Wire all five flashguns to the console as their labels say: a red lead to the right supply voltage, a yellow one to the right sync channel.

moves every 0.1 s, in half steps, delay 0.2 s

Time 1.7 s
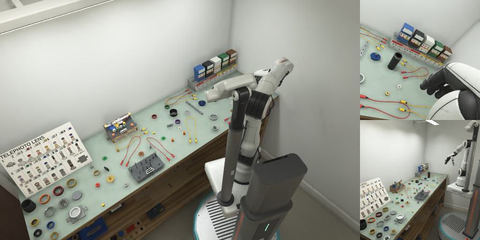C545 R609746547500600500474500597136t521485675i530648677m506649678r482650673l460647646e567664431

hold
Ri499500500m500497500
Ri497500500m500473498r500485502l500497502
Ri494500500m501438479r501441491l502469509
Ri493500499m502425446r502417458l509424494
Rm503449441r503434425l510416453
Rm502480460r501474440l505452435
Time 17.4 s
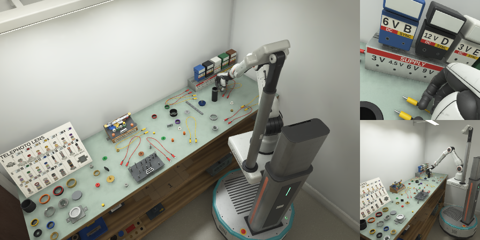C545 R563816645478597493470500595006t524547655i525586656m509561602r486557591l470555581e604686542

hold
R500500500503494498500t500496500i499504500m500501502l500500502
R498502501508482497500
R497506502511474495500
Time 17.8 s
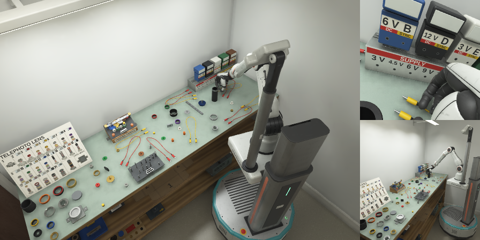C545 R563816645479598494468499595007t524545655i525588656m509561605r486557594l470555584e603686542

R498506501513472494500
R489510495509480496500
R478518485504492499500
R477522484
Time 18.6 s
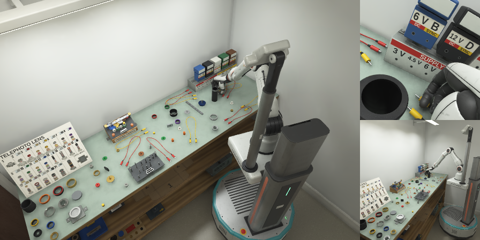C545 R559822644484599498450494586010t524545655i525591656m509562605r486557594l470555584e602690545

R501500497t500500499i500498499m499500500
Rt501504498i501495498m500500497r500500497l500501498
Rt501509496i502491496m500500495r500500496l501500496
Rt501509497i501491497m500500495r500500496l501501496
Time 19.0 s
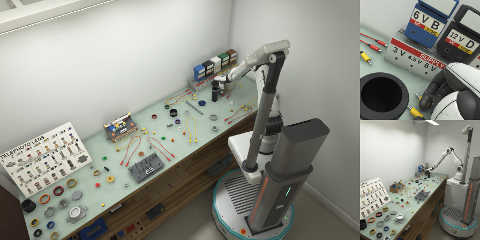C545 R559822644484599498450493587003t525549653i526585655m509562603r486557592l470556583e602690545

Rt499495503i499503503m500500499r500500499l501500500
Rt499492504i499506504m500500503r500500503l500500503
Ri499507504
R502500499i500502501m500500503r500500503l500500503
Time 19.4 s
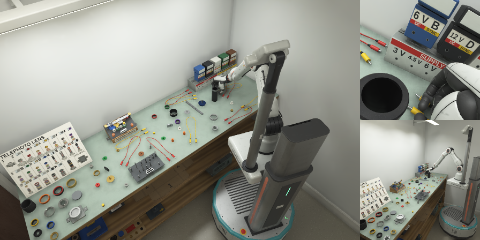C545 R559822644484599498450493587003t525549654i525585656m509562601r486557591l470556582e602690545

R502502499t500500499m500500503
R502504499t500501499i499499499
Rt500501500
hold
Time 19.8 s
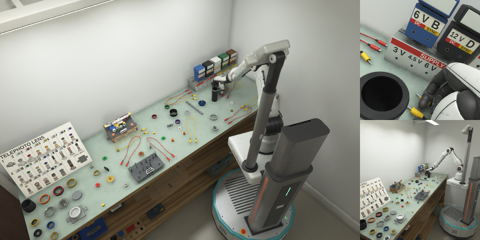C545 R559823644484599499450493586006t524547654i525586656m509561605r486557594l470556585e602690546

R501502497
R501504497
hold
hold
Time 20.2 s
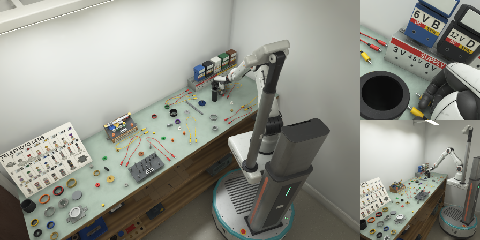C545 R559823644484599499450493586005t524547655i525586656m509561605r486557594l470556585e602690546

hold
Ri499501501
Rt500502500i500498501
Rt500505500i500496501
Ri500496501
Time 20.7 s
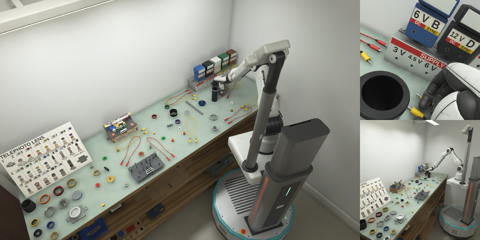C545 R559823644484599499450493586005t524547655i525586656m509561605r486557594l470556585e602690546

Rt500504500i501495500
Rt500503500i501495500
Rt500503500i501495500
Rt500500499i499500500
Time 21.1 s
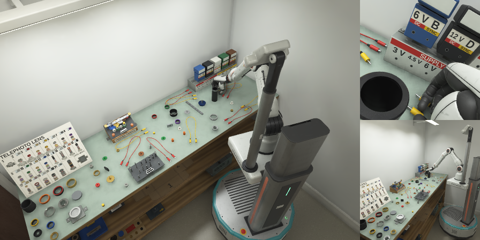C545 R559823644484599499450493587000t524552655i526580657m509561605r486557594l470556585e602690546

Rt500503497i500498498m500500498r499500498l500500499
Rm500500496r499500497l500500497
R502504496t501505498i501496499m500500496r500500496l500500496
Rm500500496r500501496l500500496
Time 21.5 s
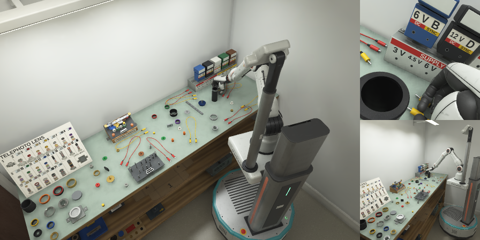C545 R559823644484599499450493586000t524552654i526579656m509562603r486557592l470556583e602690546

Rt501506498i501495498m500500496r500501496l500501497
Ri501494497m500500496r500501497l500501497
Rt501507497m500501496r500501497
R501500497
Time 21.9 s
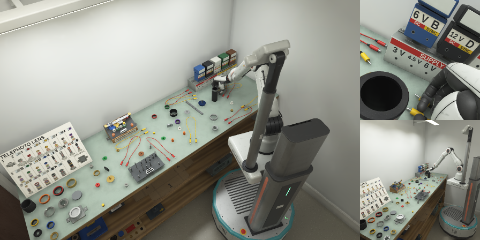C545 R559823644484599499450493587000t524552655i526579656m509562598r486558587l469557579e602690546

R501496497t501506497i501495498l501500499
R501492497t500502499i500498499m500499501r500500501l501500500
R501490497t500499500i500501500m500499502l500500501
R501488497t500498500i500502500
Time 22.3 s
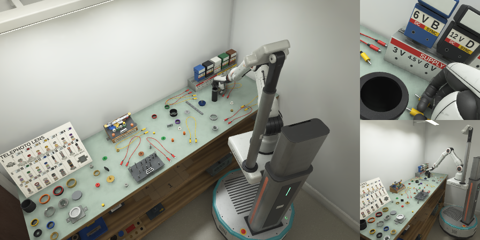C545 R559822644484599498450493587000t524552655i526579656m509562596r486558586l470557577e602690545

R503484501t500497500i500502500
R514476507t500496500i499505500m500500502r500499502l500500501
R526472514t500496500i499505500m500500505r500500503l501499503
R520482508i499504500m500499505r500498504l501498504
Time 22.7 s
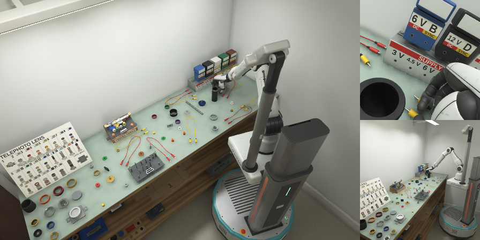C545 R561818645484599499450493587002t524548655i526583656m509562598r486558588l469557579e603688544

R508494502m500500503r500500503l501499504
Rm500500503r500500503
Rr500500503l500500502
Rt500498500i499502500m500501502
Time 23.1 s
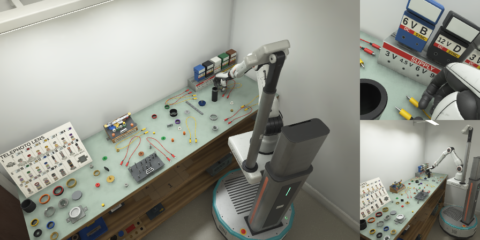C545 R563817646484599498450493587006t524546655i525586657m509561603r486557592l470556583e604688544

R501500497504508502500t500496500i499505500
R501502497507514503500
R502502496508518502500
R502502496508518502500
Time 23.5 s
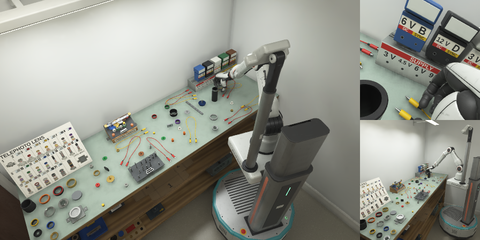C545 R563817646483598503457490590012t524543655i524591657m509562605r486557594l469555584e604687543

R491512489506512501500
R476520485
R479522490
R492516496t500504500i500498500
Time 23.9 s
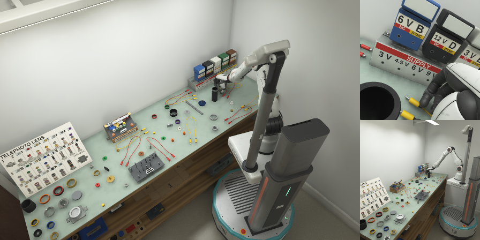C545 R560820644482598507463487592012t524543655i524591657m509562605r486557594l469555584e601686542

R499508498i500499499
R502504499t501507498i501496498m500500498r500501498l501500498
Rt500501500i500496500m499500501r499500500l501500500
Rt500501499i500497500m499500500r500500499l501500500
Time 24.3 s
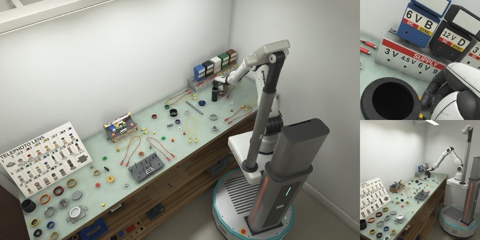C545 R559823644483598507463487592007t524547654i525590656m509562604r486557593l470555584e601688543

Rt501505498i501494498m500500496r500501496l500501497
Rt500499500i500499500m500500501r500500501l500500501
hold
hold
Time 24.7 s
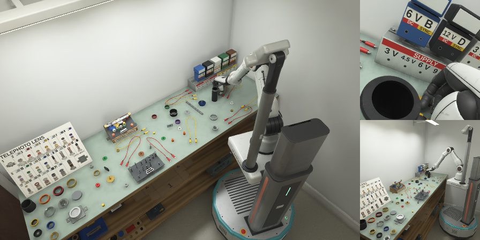C545 R559823644482598507463487592003t525549653i525586656m509561603r486557592l470555583e601688543

R501500497
R501502497
R501504497
hold
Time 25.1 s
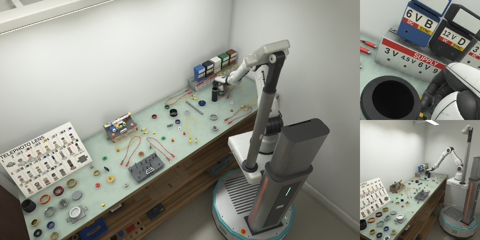C545 R559823644482598507463487592006t524547654i525587656m509561605r486557594l470555585e601688543

R502504499t500500501
hold
R502502499i500500501
hold
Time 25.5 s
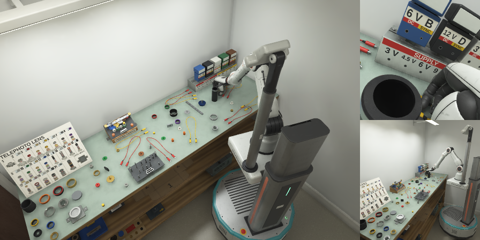C545 R559823644482598507463487592005t524547654i525587656m509561605r486557594l470555585e601688543

hold
Rt500499501
R501500497t500501501i500497500
Rt500504500i500495500
Rt500505500i501494500
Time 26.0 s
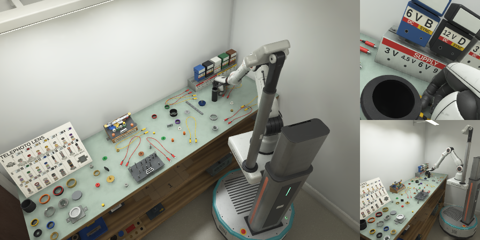C545 R559823644482598507463487592005t524547655i525586657m509561605r486557594l470555585e601688543

Ri501494500
Rt500503500i501494499
R502500499t500503500i500494500
Rt500502498i500497498m500500499r500500499l500500499
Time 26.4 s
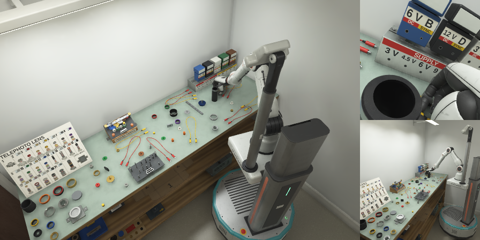C545 R559823644482598507463487592000t524552655i526579657m509561605r486557594l470555585e601688543

R502502499m500500497r500501497l500501497
Rt501505498i501495498m500500496r500500496
Rm500500496r500501496l501501497
Rm500500497l501500498
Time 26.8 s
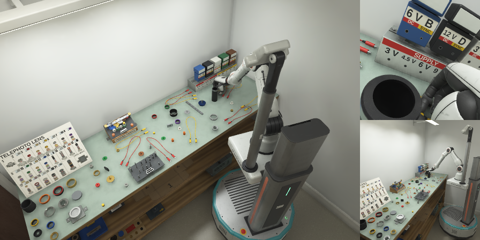C545 R559823644482598507463487592000t524552654i526578656m509562602r486558591l469556582e601688543

hold
R501502497
R501500497
R502484499
R506460501
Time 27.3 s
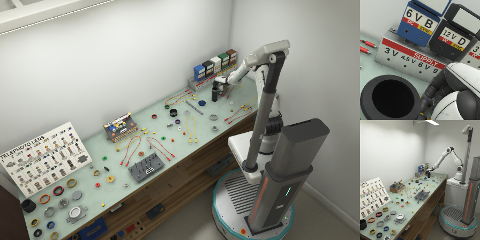C545 R559823644482598507463487592000t524552655i526578657m509562600r486558589l470556580e601688543

R515436509504502502500
R526422518508506504500
R540410529509510506500
R550400536510512508500
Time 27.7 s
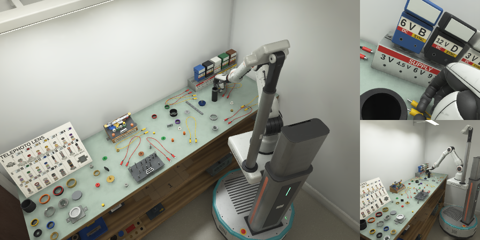C545 R562811647481598510465483592000t524552655i526578657m509562599r486558589l470556580e603683538

R554396539511514510500
R555398540511514510500
R556396542513512508500
R552398540513512508500
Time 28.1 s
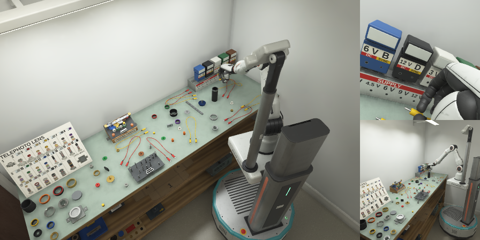C545 R573789656476595521476474594000t524552655i526578657m509562599r486558589l470556580e608677529

R547392539513512508500
R539388534513510508500
R522384526514508507500
R507380517514504507500
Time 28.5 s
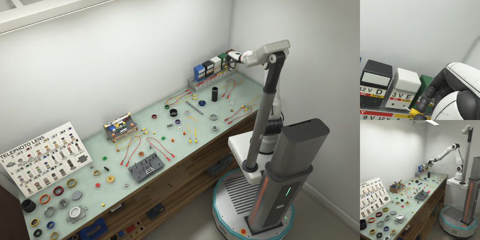C545 R583768664473591530485465592000t524552655i526578658m509562599r486558589l470556580e612673523

R481384503513500508500
R458388491511496510500
R435400478508492509500t501506497i501495497m500500498r500500498l500501498
R421410468505490508500
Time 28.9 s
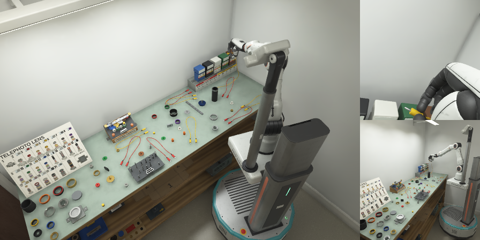C545 R581743667468586539490455589000t524552655i526578658m509562599r486558589l470556580e612670515

R418414466504490509500t501507497i501493497m500501497r500501497l500501498
R426416467504490509500
R441422472504492509500t501509496i501492496m500501497r499501498l501500498
R460436479504494507500
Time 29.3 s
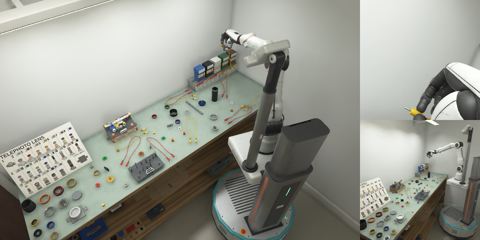C545 R564723662460582541487451586000t525552655i526577657m509562597r486559586l469558578e610667507

R473448484504496507500t501510495i502491495m500500498r500501498l500500498
R483462489m500500498r500501497l500501498
R488470493502498503500t501508496i501493496m500500497r500501497l500501497
R491474494502496503500t501506497i501495497m500501496r500501497
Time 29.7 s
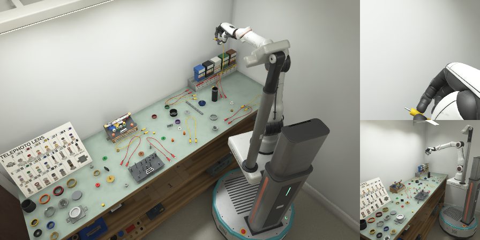C545 R555710658454579541486448584000t524552655i526577658m509563594r486559584l469558576e609666503

R494474494502498503500l500501498
R496474493502500503500r499501498
R494476494
R495476496502498503500
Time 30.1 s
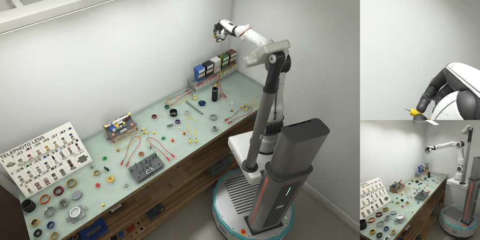C545 R553704657452577542486446583000t524552655i527578657m509564590r486560580l469559573e609666502

R497474495
R497474495
R496472493502500503500
R497476495
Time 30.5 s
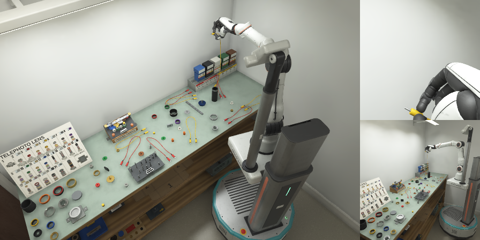C545 R551699656451576542486445583000t524552655i527578657m509564590r485561580l468559572e609666502

R499484496
R501492497
hold
hold
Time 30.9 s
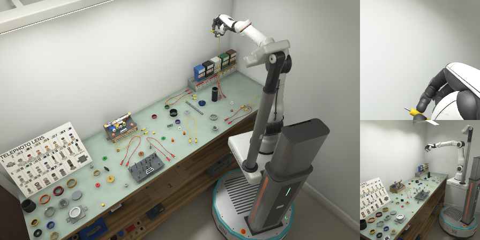C545 R550695656450575543487444582000t525552655i527578657m509564590r485561580l468559572e609666501

hold
hold
R501488497503500501500
R501476497
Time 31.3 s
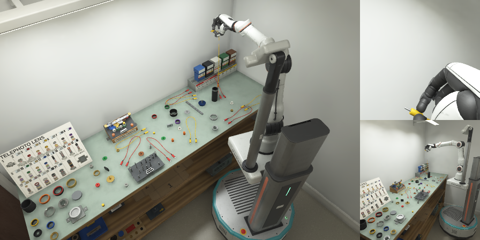C545 R550695656450575543487444582000t525552655i527578657m509564590r485561580l468559572e609666501

R499468496502502503500
R499464496502502503500
R501456494505500504500
R501448494505500504500
